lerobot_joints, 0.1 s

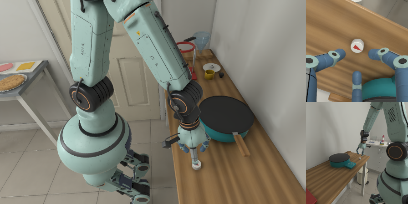R joints 29 8 132 11 22 -121, 326 -186 85, 17 -9 -98, 14 99 -6, 46, tips 0 -31 147, 26 15 147, -27 15 147. Torso joints 268. Base. Camera 207 -500 625, -2 74 -67, 100 -4 -8
{"j1.pos": 28.9, "j2.pos": 8.2, "j3.pos": 132.1, "j4.pos": 11.2, "j5.pos": 21.9, "j6.pos": -120.8, "grip.pos": 32, "thumb_x.pos": 0.0, "thumb_y.pos": -31.1, "thumb_z.pos": 146.6, "index_x.pos": 26.3, "index_y.pos": 15.4, "index_z.pos": 146.6, "middle_x.pos": -26.9, "middle_y.pos": 15.4, "middle_z.pos": 146.8, "t1.pos": 267.9, "forward.pos": 0.0, "left.pos": 0.0, "turn_left.pos": 0.0}

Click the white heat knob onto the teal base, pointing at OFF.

{"j1.pos": 28.8, "j2.pos": 13.7, "j3.pos": 126.7, "j4.pos": 9.2, "j5.pos": 27.5, "j6.pos": -118.3, "grip.pos": 33, "thumb_x.pos": 0.0, "thumb_y.pos": -31.0, "thumb_z.pos": 147.1, "index_x.pos": 27.0, "index_y.pos": 16.0, "index_z.pos": 146.8, "middle_x.pos": -27.2, "middle_y.pos": 15.7, "middle_z.pos": 146.9, "t1.pos": 267.8, "forward.pos": -0.1, "left.pos": 0.2, "turn_left.pos": 0.0}
